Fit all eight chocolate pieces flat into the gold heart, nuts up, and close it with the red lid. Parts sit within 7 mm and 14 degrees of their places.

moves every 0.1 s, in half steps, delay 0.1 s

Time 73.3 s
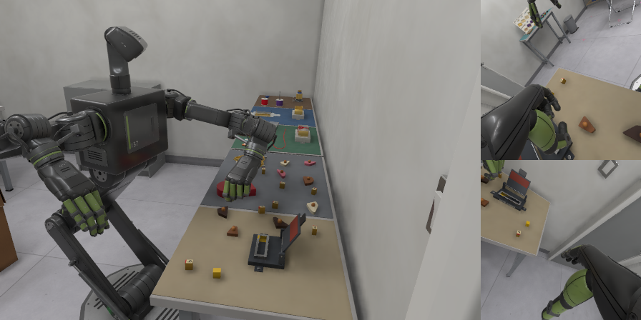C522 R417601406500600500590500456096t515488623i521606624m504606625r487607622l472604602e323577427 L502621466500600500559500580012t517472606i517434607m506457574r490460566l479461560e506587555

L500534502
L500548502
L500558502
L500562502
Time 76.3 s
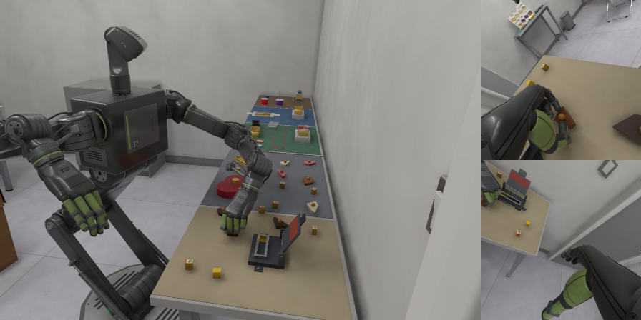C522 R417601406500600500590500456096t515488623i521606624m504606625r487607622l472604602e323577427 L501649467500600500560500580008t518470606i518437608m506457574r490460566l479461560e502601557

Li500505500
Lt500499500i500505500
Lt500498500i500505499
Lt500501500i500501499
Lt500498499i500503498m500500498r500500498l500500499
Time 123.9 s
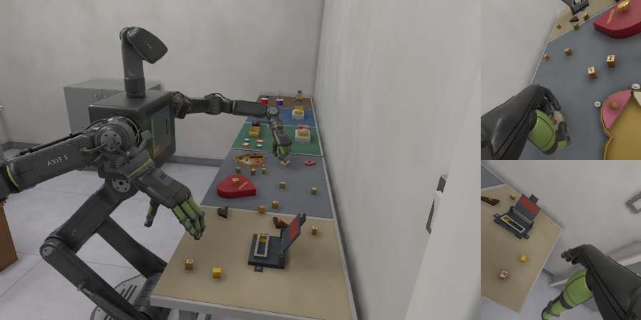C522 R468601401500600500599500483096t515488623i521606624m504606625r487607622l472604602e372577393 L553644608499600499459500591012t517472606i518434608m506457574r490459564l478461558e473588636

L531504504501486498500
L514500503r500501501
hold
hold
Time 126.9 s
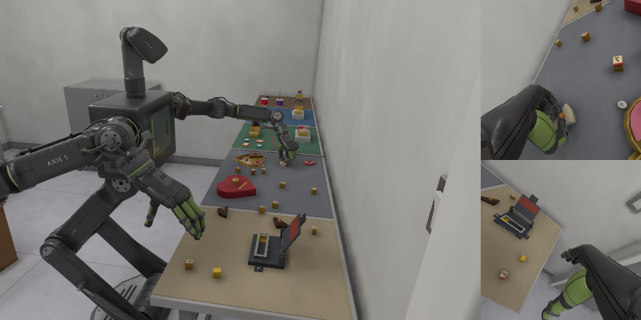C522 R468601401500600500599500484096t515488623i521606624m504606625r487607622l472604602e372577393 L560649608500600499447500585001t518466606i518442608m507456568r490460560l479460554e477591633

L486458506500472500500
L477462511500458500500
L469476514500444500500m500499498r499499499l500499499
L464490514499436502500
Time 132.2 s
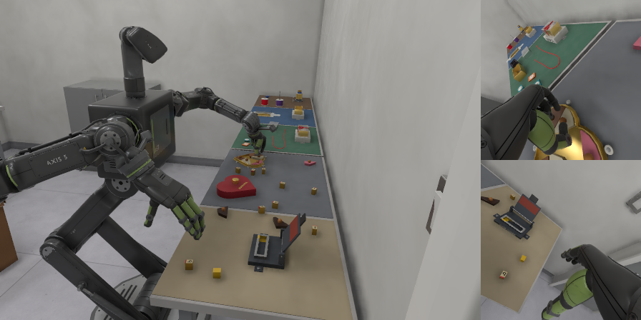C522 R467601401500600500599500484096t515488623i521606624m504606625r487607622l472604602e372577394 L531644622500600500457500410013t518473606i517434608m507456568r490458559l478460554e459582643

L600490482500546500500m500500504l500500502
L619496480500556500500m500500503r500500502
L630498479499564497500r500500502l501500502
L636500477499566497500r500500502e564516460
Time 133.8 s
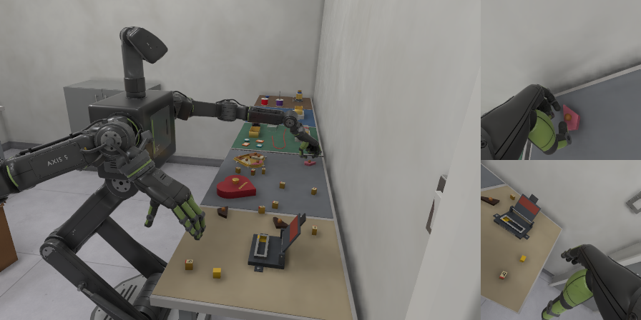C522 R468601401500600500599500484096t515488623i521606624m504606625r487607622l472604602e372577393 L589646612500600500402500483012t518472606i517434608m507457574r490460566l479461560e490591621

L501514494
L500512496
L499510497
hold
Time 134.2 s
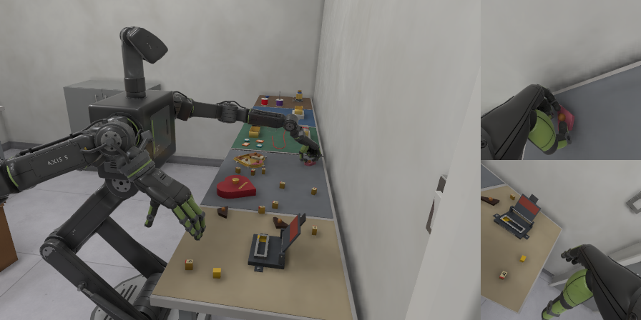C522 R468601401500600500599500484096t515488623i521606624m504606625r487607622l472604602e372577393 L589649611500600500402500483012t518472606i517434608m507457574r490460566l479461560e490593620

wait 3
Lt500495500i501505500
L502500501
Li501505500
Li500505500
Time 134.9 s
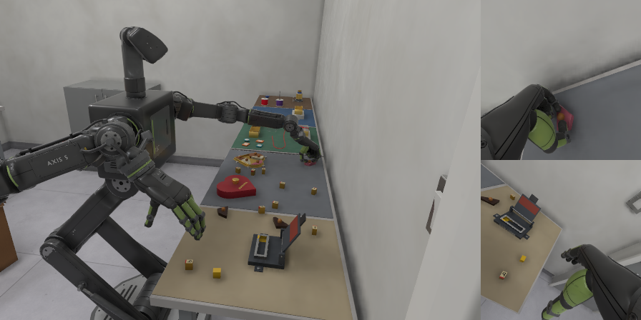C522 R468601401500600500599500484096t515488623i521606624m504606625r487607622l472604602e372577393 L589650611500600500402500483006t518469606i518438608m507457574r490460566l479461560e490593619

Lt500504500i500505500
Li500505500
Lt500499499i500501499
Lt500494498i500501498m500500498r500499498l500499498
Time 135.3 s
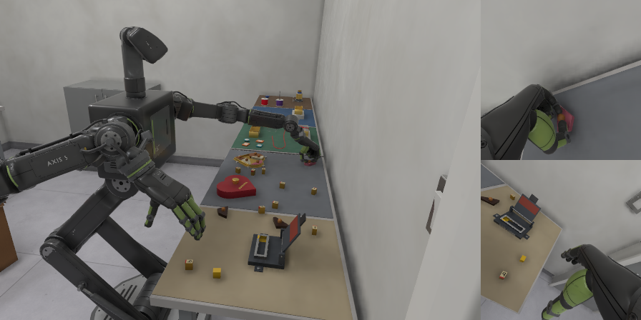C522 R468601401500600500599500484096t515488623i521606624m504606625r487607622l472604602e372577393 L589650611500600500402500483006t518471606i519443608m507457574r490460566l479461560e491593619

Lt501492498i501503498m500500497r500500497l501500497
Lt501495499i501504498m500500497r500500497l501500497
L497496501t500495499i501506498m500500497r500500497l501500497
L497490501i501507497m500500497r500500497
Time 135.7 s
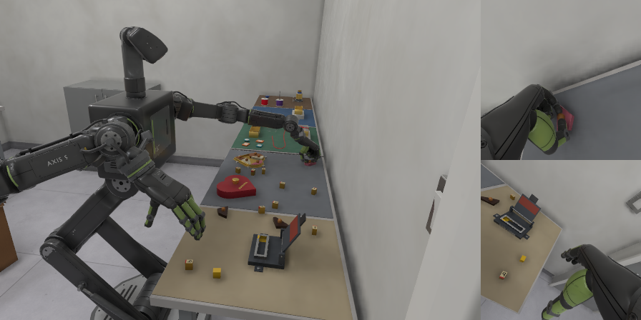C522 R468601401500600500599500484096t515488623i521606624m504606625r487607622l472604602e372577393 L589650611500600500402500483002t518467606i519442607m507457571r490460563l479461557e491593619

L496478500t500495498m500500497r500500497l500500498
L484458501500504500500m500500497r500500497l500500498
L464444505500506500500
L436446509500510500500m500500497r500499497l500499498
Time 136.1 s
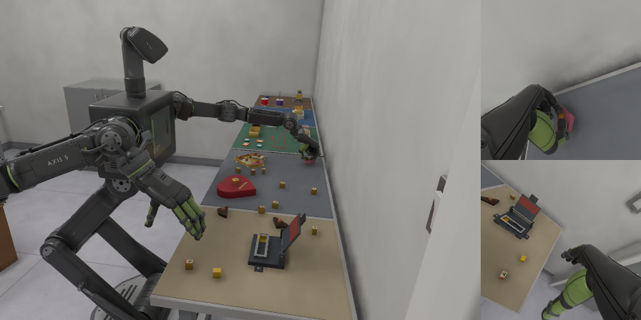C522 R468601401500600500599500483096t515488623i521606624m504606625r487607622l472604602e372577394 L588645611500600500401500484002t518466606i519443608m507457567r490460560l479461554e489592622

L408458511500516500500e422466573
L385476513499520502500
L373490513497522501500m500499498r499499499l500499499
L369498514499522502500
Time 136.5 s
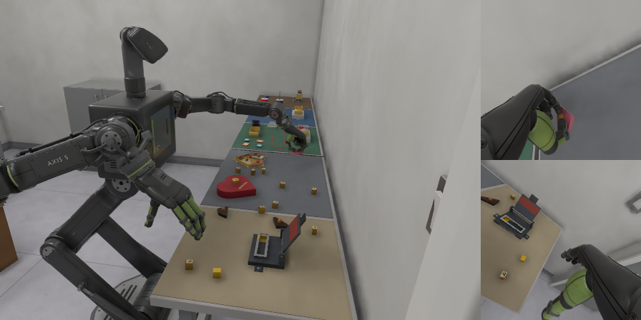C522 R468601401500600500599500484096t515488623i521606624m504606625r487607622l472604602e372577393 L569636613501600501400501494002t518466606i519443608m507457564r490459557l479460552e473585636

L366498514499522502500
L370502512499524502500m500499500r500498499l500499499
L377506511499522502500
L397518510499518502500
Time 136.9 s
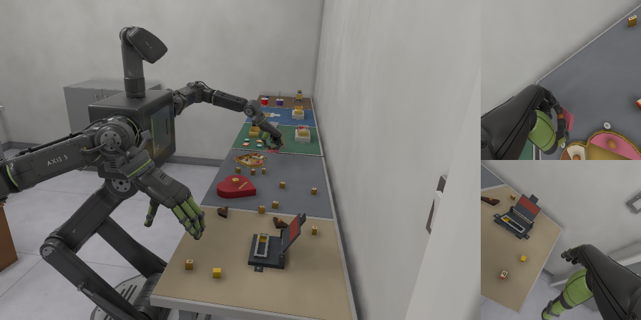C522 R467601401500600500599500484096t515488623i521606624m504606625r487607622l472604602e372577394 L541636616501600501401501511002t518466606i519443608m507455563r490458556l478459551e448574647

L422526509497514501500
L451526505497508501500
L477520502499504502500e479496501
L491510500
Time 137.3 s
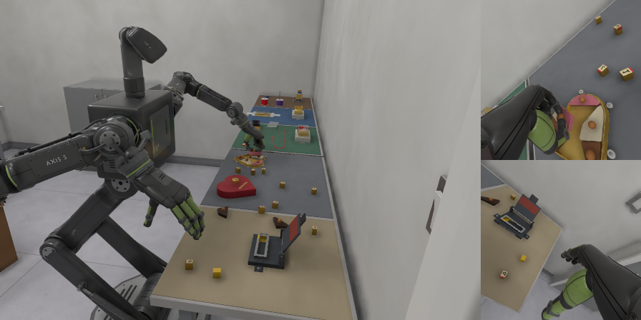C522 R467601401500600500599500484096t515488623i521606624m504606625r487607622l472604602e372577393 L523641618501600500402501521002t518466606i519443608m507455563r490457556l478458551e434564648

hold
hold
L503500499
L503502499
L503506499500502500500
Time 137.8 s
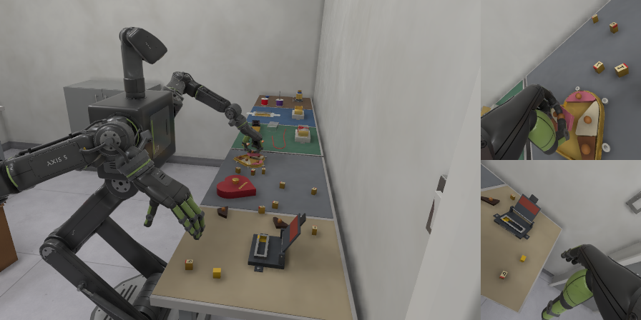C522 R467601401500600500599500484096t515488623i521606624m504606625r487607622l472604602e372577393 L521642618500600500402500522002t518466606i519443608m507455563r490457556l478458551e433565648

L504512500500504500500
L504516500
L503516499
L500514500
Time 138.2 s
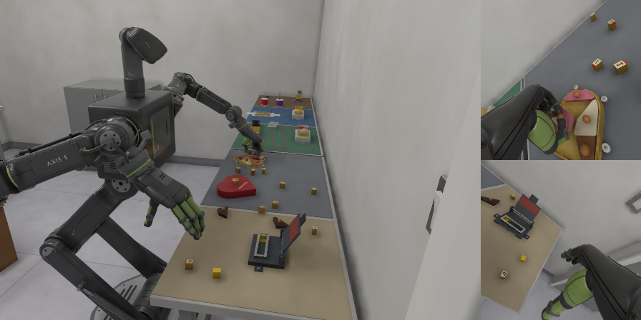C522 R467601401500600500599500484096t515488623i521606624m504606625r487607622l472604602e372577393 L522645618500600500403500524002t518466606i519443608m507455563r490457556l478458551e434565648

L500514500
L501512503
L503510504500498500500
L501510503
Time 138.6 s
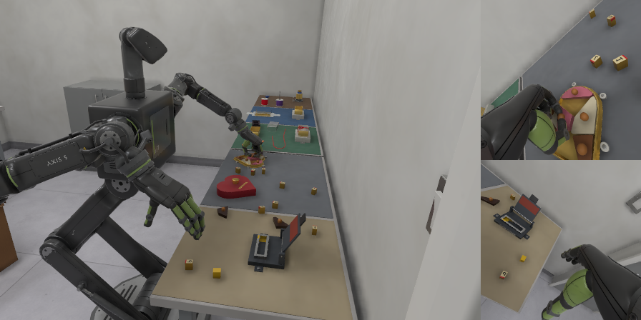C522 R467601401500600500599500484096t515488623i521606624m504606625r487607622l472604602e372577393 L522648618500600500403500524002t518466606i519443608m507455563r490457556l478458551e435566648

L500508500500498500500
hold
hold
L503502499
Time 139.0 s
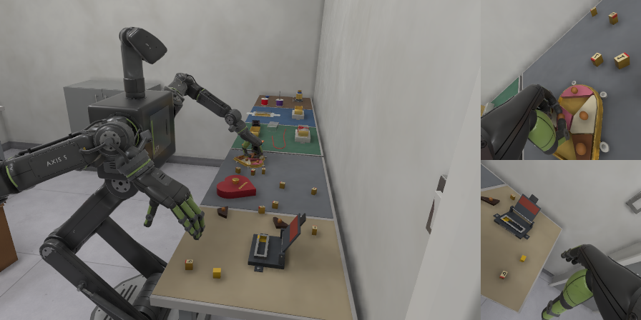C522 R467601401500600500599500484096t515488623i521606624m504606625r487607622l472604602e372577393 L522649619500600500403500522002t518466606i519443608m507455563r490457556l478458551e435566648

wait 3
Lt500496498i501506497
L501500498t500498499i500503499
L501498498t500501500i500499500
L503496499t500503501i500498500
L503492499t500505501i500496500
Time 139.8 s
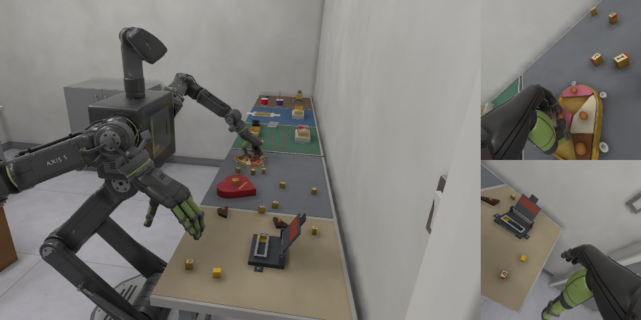C522 R467601401500600500599500484096t515488623i521606624m504606625r487607622l472604602e372577393 L522649618500600500403500522004t518467606i518441608m507455563r490457556l478458551e435566648

L502484496t500507500i499492499m500501504r500501502l500501501
L504472482500504500500t500503500i499494500m500502507r500502506l501502505
L507464463500506500500t500500499m500502507r500501504l500501504
L509472436500510500500m499500506r500503504l501502504
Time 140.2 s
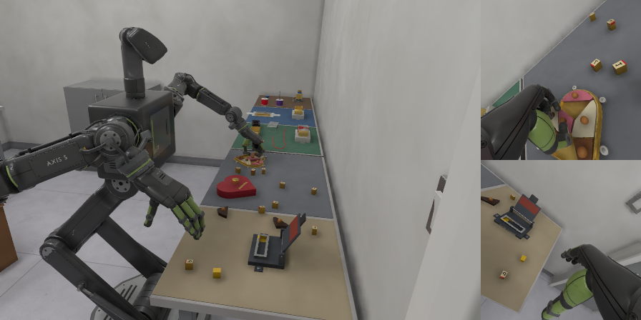C522 R467601401500600500599500483096t515488623i521606624m504606625r487607622l472604602e372577393 L522644616500600500403500524013t517473607i517434608m507457568r490459560l478460554e435566648

L512484412502514501500r500502504l501502503
L516492390502516501500m500499503l501501503
L517496379500518500500
L518500373500520500500m500500501r500500502l500500501
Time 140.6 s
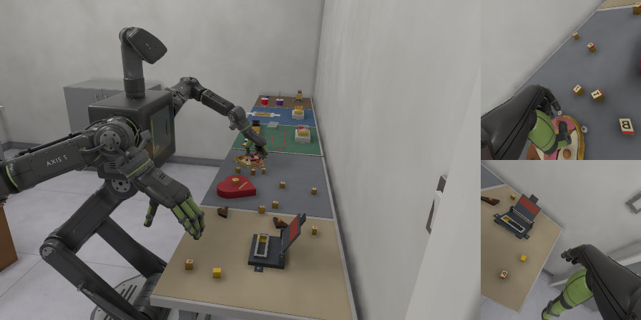C522 R467601401500600500599500483096t515488623i521606624m504606625r487607622l472604602e372577393 L525641595500600500406500534012t518472606i517434608m506456573r490461564l479461558e442570648

L518500373500520500500l500500501
L518498373498520499500r500499501l500500501e593554465
L518498373498520499500e599546453
L517500375500520500500
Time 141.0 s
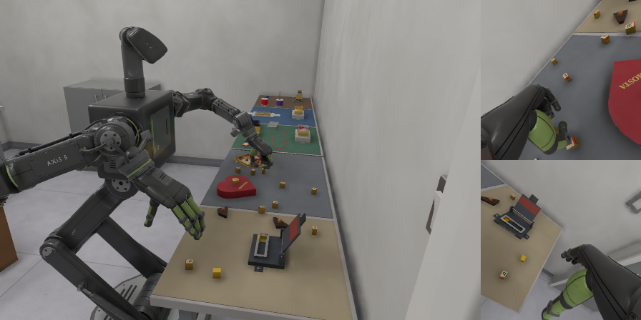C522 R467601401500600500599500484096t515488623i521606624m504606625r487607622l472604602e372577393 L529641568501600500412500548012t518472606i517434608m506456574r490460566l478461559e461583643

L517500375500520500500
L517498375500518500500
L517498375500518500500
L515500374500520500500
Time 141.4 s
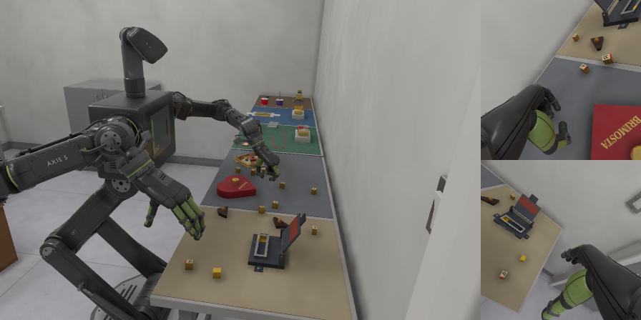C522 R467601401500600500599500483096t515488623i521606624m504606625r487607622l472604602e372577393 L533641540500600500420500560012t518472606i517434608m506456574r490460566l478461559e482592628

L515498374498520499500
L517498375498520499500e564512398
L516498376498520499500
L516498376498520499500
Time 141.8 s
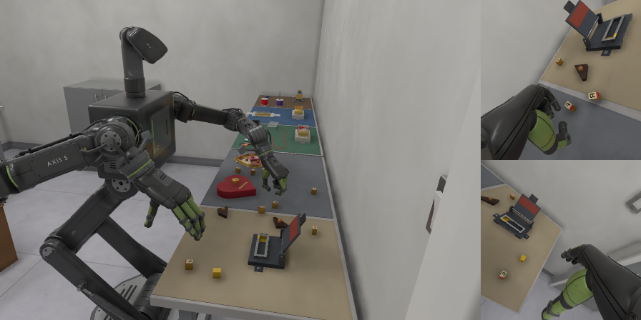C522 R468601401500600500599500484096t515488623i521606624m504606625r487607622l472604602e372577393 L536641512500600500430500572012t518472606i517434608m506456574r490460566l478461559e498598606

L514502380500518500500
L511508396498516499500
L509512418498514499500
L507512445498508499500
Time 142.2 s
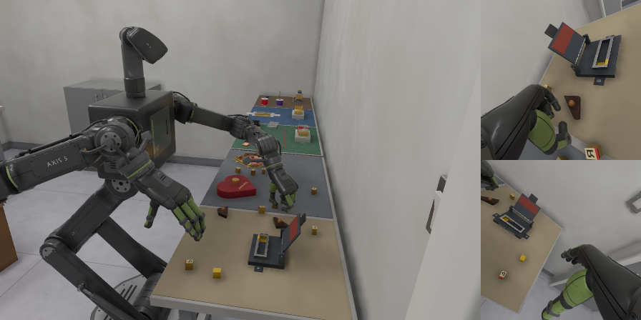C522 R468601401500600500599500483096t515488623i521606624m504606625r487607622l472604602e372577393 L539643487499600501441499580012t518472606i517434608m506456574r490460566l478461559e506599582

L504510469498504499500
L502506487
hold
hold
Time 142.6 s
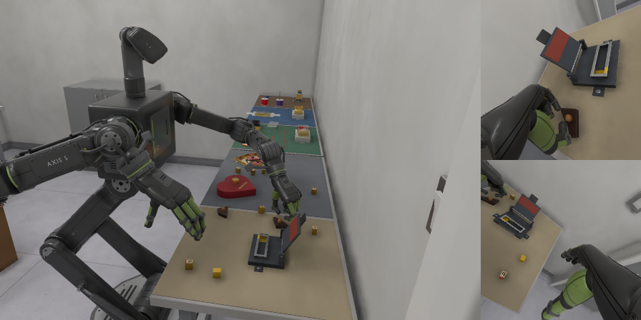C522 R468601401500600500599500484096t515488623i521606624m504606625r487607622l472604602e372577393 L540645480500600500443500582012t518472606i517434608m506456574r490460566l478461559e507600574

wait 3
L498496504
hold
hold
L499498502
hold
L497502501
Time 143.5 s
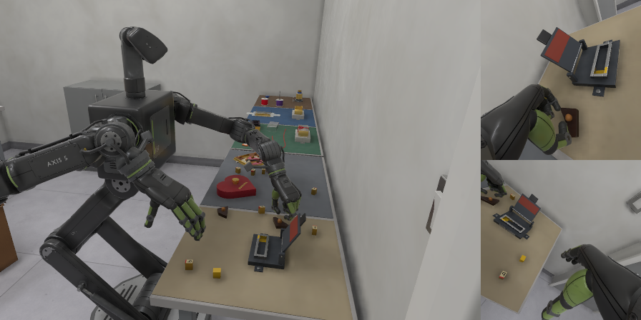C522 R468601401500600500599500484096t515488623i521606624m504606625r487607622l472604602e372577393 L540645481500600500443500582012t518472606i517434608m506456574r490460566l478461559e507600574

L494510499
L493516496e499502497
L493516496
L496512498
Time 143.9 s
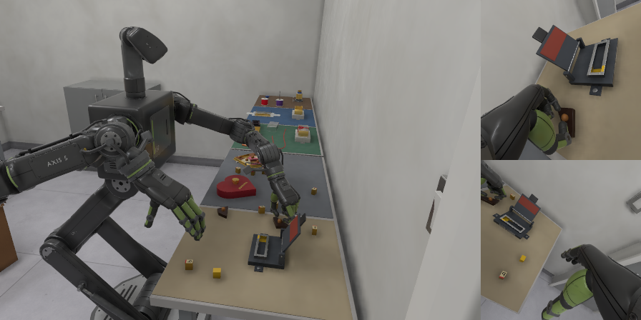C522 R468601401500600500599500484096t515488623i521606624m504606625r487607622l472604602e372577393 L539647480500600500443500582012t518472606i517434608m506456574r490460566l478461559e507601574

L497512501
hold
hold
L499498502
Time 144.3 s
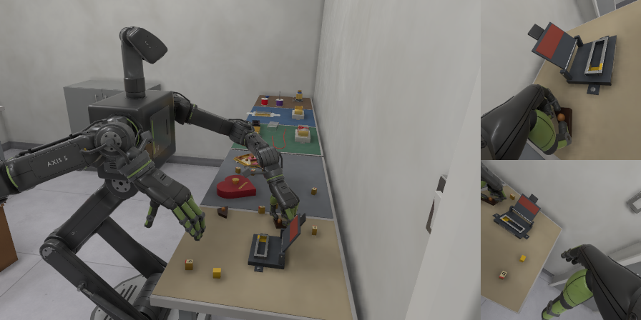C522 R468601401500600500599500484096t515488623i521606624m504606625r487607622l472604602e372577393 L539650480500600500443500582012t518472606i517434608m506456574r490460566l478461559e506602574

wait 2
L499500502t500495500i501505500
hold
L499500502i501505500
Li500505500
Lt500499500i500505500
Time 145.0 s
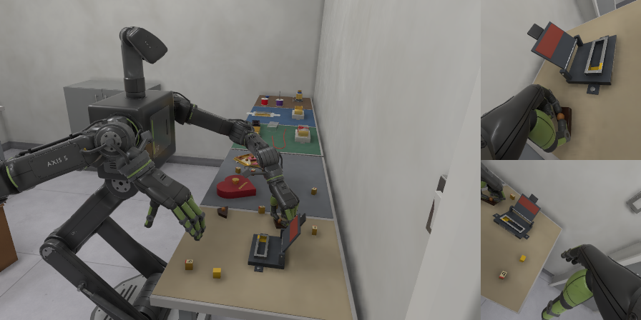C522 R468601401500600500599500484096t515488623i521606624m504606625r487607622l472604602e372577393 L539650480500600500443500582004t518467606i519439608m506456574r490460566l478461559e506602574

Lt500504500i500505500
Lt500500499i500501499
Lt501496498i501502498m500500498r500500498l501499498
Lt501493497i501503497m500500497r500500497
